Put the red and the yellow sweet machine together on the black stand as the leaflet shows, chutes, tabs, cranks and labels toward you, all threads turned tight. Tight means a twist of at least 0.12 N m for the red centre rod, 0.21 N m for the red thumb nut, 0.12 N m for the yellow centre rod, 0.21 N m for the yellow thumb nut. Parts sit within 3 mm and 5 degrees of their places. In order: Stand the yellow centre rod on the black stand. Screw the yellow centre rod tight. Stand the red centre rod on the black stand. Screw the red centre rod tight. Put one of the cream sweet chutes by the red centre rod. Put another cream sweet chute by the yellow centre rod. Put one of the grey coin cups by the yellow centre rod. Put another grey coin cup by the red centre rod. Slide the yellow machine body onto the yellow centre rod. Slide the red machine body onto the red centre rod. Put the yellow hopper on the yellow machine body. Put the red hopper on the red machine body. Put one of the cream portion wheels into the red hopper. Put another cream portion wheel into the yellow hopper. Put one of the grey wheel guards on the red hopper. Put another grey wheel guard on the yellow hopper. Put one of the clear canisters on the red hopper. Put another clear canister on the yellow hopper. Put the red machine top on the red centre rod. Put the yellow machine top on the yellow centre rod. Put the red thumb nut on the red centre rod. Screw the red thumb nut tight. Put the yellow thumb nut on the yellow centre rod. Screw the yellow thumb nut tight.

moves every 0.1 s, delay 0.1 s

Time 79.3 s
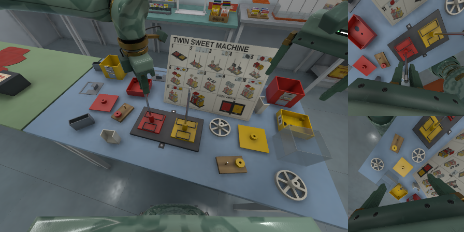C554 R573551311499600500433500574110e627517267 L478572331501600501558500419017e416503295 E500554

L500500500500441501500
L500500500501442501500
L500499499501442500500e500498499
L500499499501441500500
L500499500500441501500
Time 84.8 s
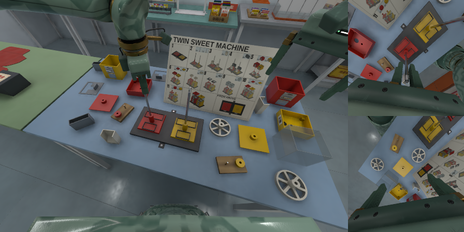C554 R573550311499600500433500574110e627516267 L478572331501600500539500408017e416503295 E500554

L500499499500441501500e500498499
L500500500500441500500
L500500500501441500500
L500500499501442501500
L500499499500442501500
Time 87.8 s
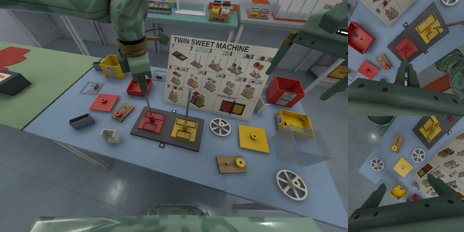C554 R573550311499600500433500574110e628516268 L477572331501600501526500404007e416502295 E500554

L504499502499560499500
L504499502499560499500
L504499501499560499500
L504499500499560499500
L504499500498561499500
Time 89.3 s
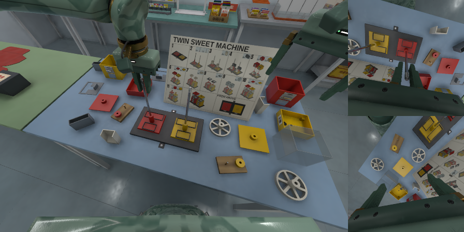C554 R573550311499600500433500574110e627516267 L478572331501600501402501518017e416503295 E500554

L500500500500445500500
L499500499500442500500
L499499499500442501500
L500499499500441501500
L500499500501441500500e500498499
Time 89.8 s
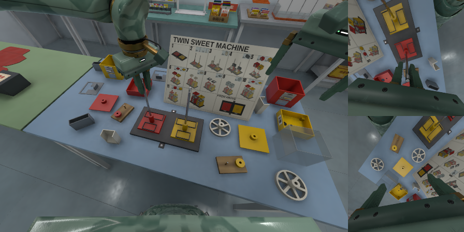C554 R573550311499600500433500574110e627516267 L477572331501600500435501424017e416503295 E500554

L500500500501442500500
L500500499501441500500
L500500499500441500500
L500499500500442500500
L500499500500441501500
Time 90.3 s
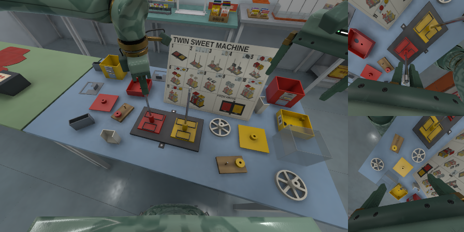C554 R573550311499600500433500574110e627516267 L478572331502600500539500408017e416503295 E500554

L500499499500441501500e503496499
L500500499501442500500
L500499499501442501500
L500499499500441501500
L500500500500441500500
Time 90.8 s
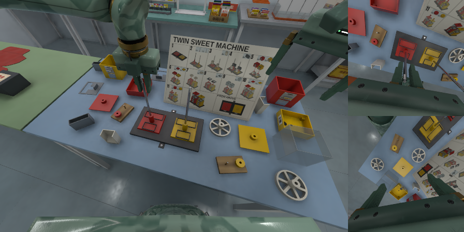C554 R573550311499600500433500574110e627516267 L478572331501600501600499494017e416502295 E500554

L500500500501441500500
L499500499501442501500
L500499499500442501500
L500499499500441500500
L500499500500441500500
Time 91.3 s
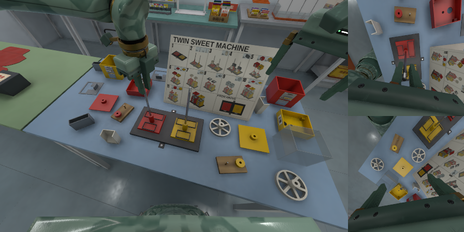C554 R573550311499600500433500574110e627516267 L478572331501600500549499587017e416503295 E500554

L500500500500444500500e500498499
L500500499500454500500
L500499499500469501483
L500499499500499500500
L500500500500528500500
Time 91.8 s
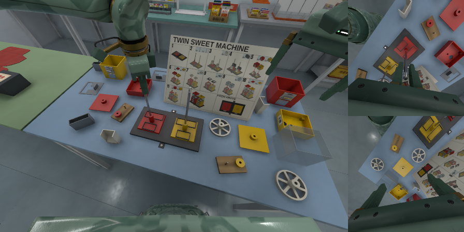C554 R573550311499600500433500574110e627516268 L478572331501600500473500596008e416503295 E500554

L499500501500547500500
L499500501500556499500
L499500502499560499500
L500500502499560500500
L500500503499560500500
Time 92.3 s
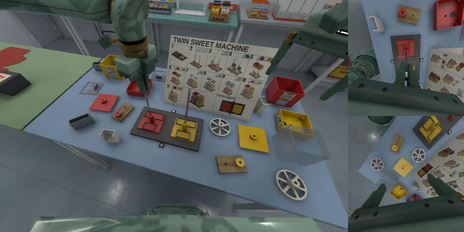C554 R573550311499600500433499574110e627516268 L478572331501600501569498572007e416503296 E500554

L500500503499560500500
L500500503499560500500
L501500504499560500500
L501500504499560500500
L502500504499560500500
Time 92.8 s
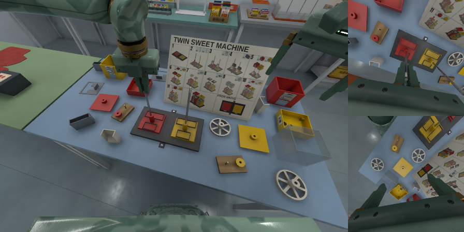C554 R573550311499600500433499574110e628517268 L477572331502600501598499481007e415503295 E500554

L502500504499560500500
L503500504500560500500e504497500
L503500503500560500500
L504500503500560499500
L504500503499560499500
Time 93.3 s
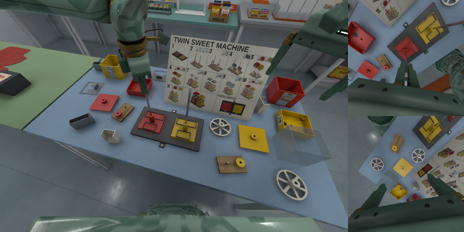C554 R573550311499600500433500574110e628516268 L477572331501600501526501404007e416502295 E500554

L504500502499561499500
L504500501499561499500
L504500501499560499500
L504500500499560499500
L504500500499560499500
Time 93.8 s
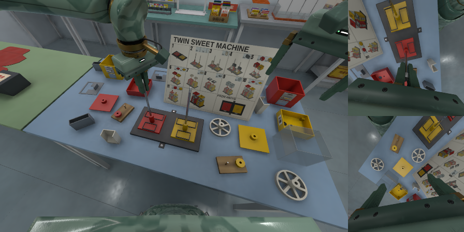C554 R573550311499600500433500574110e628516268 L477572331501600502418502443007e416503295 E500554

L503500500499560500500
L502500500499558500500
L502500500499548500500
L502500501499535500500
L502500500500520500500
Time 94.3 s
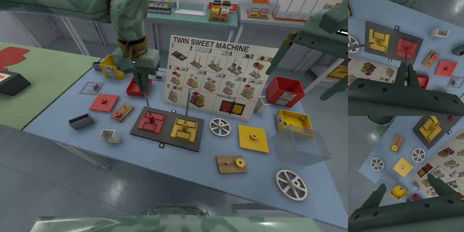C554 R573550311499600500433500574110e628516267 L477572331501600501403501526008e415503295 E500554

hold
hold
L500500500500500500500
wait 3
L501500500500500500523
L501499500499500501537
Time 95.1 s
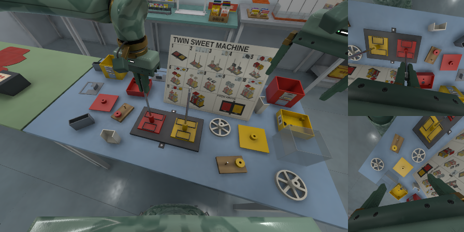C554 R573550311499600500433500574110e627516267 L477572331501600501407501536007e415503295 E500554

L500498499494495502500
L499496497488489504500
L499494496481482505500
L499492496475477505500
L501490496472474503500
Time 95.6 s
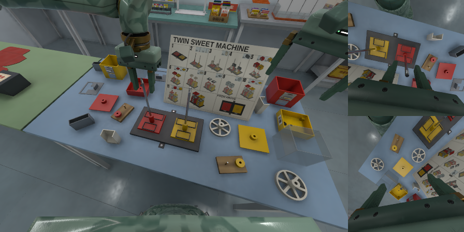C554 R573550311499600500433500574110e627516267 L477571330498597478401502516044e424505299 E500554

L503489496470472500500
L504491496470470496500
L505498498473470494500
L504522499482469495500
L503546499492469497500
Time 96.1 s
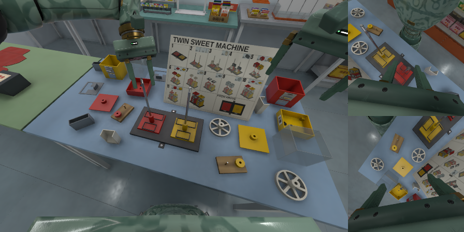C554 R573550311499600500433500574110e627516267 L478567329523575438406502467044e427515303 E500554

L502558499498469498500e457535493
L502560499500469499500e461532490
L503557500500471499500
L502551501501474500500
L501540501501480500500
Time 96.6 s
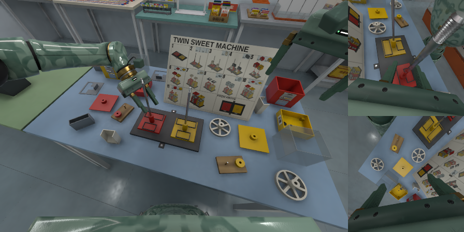C554 R573550311499600500433499574110e627516267 L480596330557569455438500421044e408534300 E500554

L500527500501486500500
L500513500501493500500
hold
hold
hold
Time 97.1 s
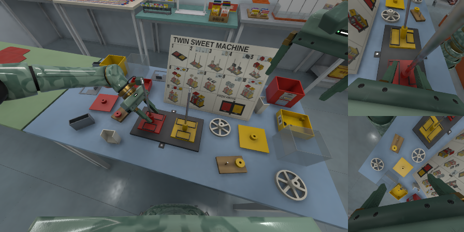C554 R573550311499600500433500574110e627516267 L480609330566569469457500410044e402541297 E500554

L498504500501499500494
L496507500
L496507499501499500500
L497506500501499500500
L499504500
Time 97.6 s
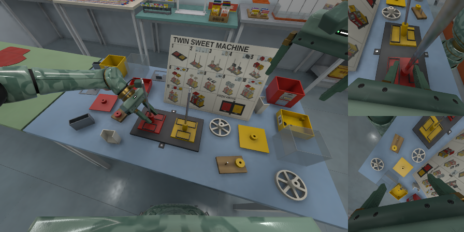C554 R573550311499600500433500574110e627516267 L479612330566569471458502409038e401543296 E500554

L500502500
hold
hold
L500500499500500500462
hold
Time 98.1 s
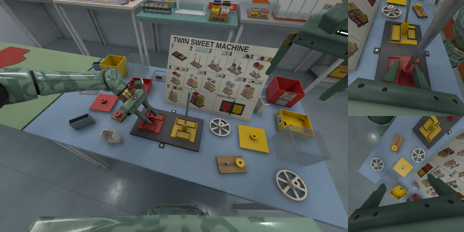C554 R573550311499600500433500574110e627516267 L479613330566569471459502409021e401543296 E500554

hold
hold
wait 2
L499499499500506500500
L499499499500513500500
L499499499500516500500
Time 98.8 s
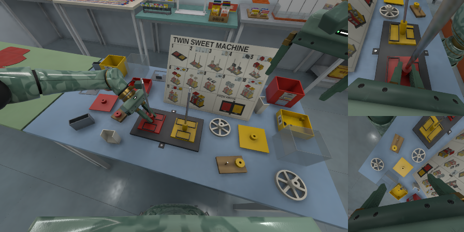C554 R573550311499600500433500574110e627516267 L478613330564569467453502412020e402543296 E500554

L499499500500514500500
L499499500500509500500
hold
hold
L500500500500500500500
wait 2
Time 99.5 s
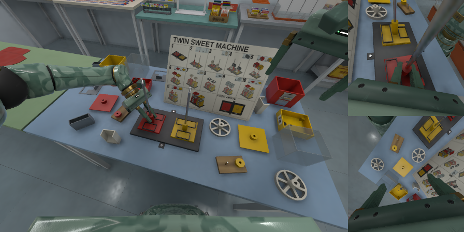C554 R573550311499600500433500574110e627516268 L478613330558569457439502421020e409544300 E500554

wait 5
L500500500500500500522
hold
L500498500
L498489500500498501500
L493479503501494502497
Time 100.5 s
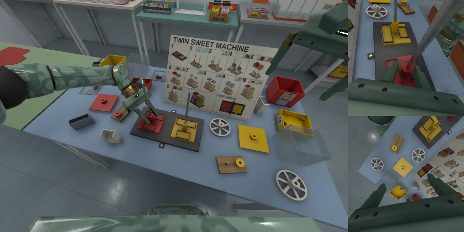C554 R573550311499600500433500574110e627516267 L478612330558570457439501420042e409544300 E500554

L478477513503483505500
L464480523504472507497
L454485527504465509500
L450489527503461511497
L452491521501460513500e472473473
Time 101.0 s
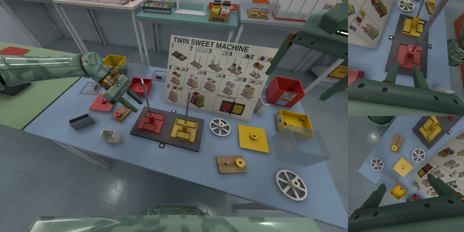C554 R573550311499600500433500574110e628517267 L461602340561578489481501402033e393534291 E500554

L456492513499460513497e478474475
L461492502498460512500e478483473
L466492491496459512497e478493472
L472491478494459511500e481495473
L478491467493459511497e484495475
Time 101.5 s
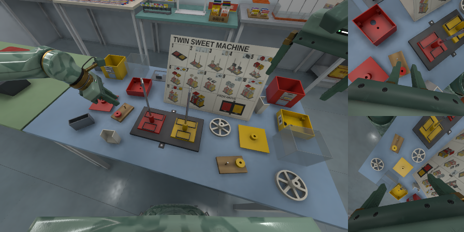C554 R573550311499600500433500574110e628516267 L438597340534591525560500420027e377524272 E500554

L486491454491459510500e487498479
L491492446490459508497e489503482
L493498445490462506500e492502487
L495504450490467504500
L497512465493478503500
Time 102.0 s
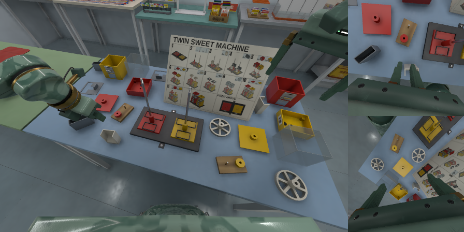C554 R573550311499600500433500574110e627516267 L434594316507597524596499474021e372524263 E500554

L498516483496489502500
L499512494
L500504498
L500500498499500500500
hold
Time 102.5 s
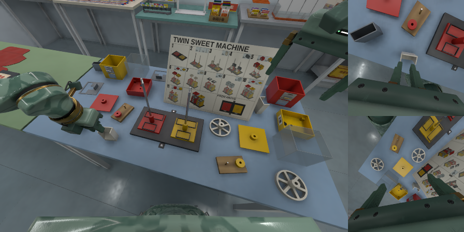C554 R573550311499600500433500574110e627516267 L433600309503598519599500489021e372526263 E500554

hold
L498500502
L490499509500496500500
L482499516500491500500
L479500518500490500500
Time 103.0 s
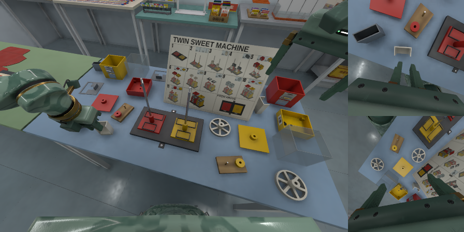C554 R573550311499600500433500574110e627516267 L430599312502598519600499493021e371527263 E500554

L481500516500491500500
L489499509
L496499503500498500500
hold
hold
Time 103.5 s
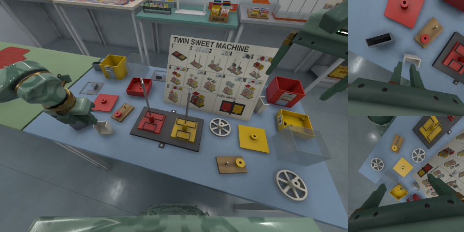C554 R573550311499600500433500574110e627516267 L423599317500598518600499504021e370527261 E500554

L498508501501499500500
L496517503501498500500
L496521503500498500500
L498520501500499500500
L500516500
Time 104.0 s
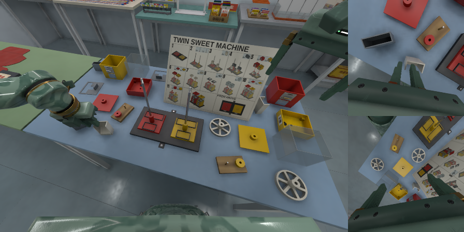C554 R573550311499600500433500574110e627516267 L422607318500598519600499507021e371530262 E500554

L500511500
L500506500
hold
hold
L500499499500500500479
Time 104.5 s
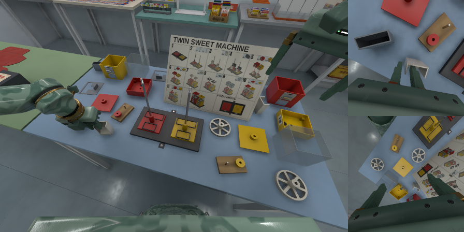C554 R573550311499600500433500574110e627516267 L422611318500598519600499507021e371532264 E500554

hold
hold
hold
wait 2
L502489500
L507479499500502500500
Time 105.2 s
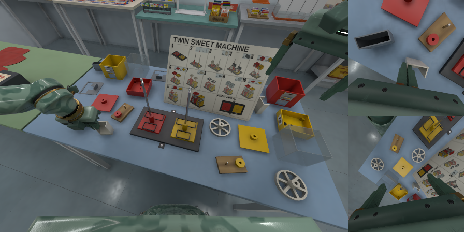C554 R573550311499600500433500574110e627516267 L422611318500598519600499507002e371532264 E500554

L521474497500506500500
L537474496500510500500
L548478496500513501500
L555483496500515500500e528485537
L557489499500515499500e534485539
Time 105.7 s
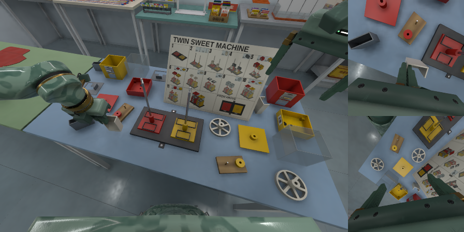C554 R573550311499600500433500574110e627516267 L440598317502598519600500490002e376526271 E500554

L556495504500513499500e540491540
L551504511500508499500
L543512516500503499500
L528516514
L514515508
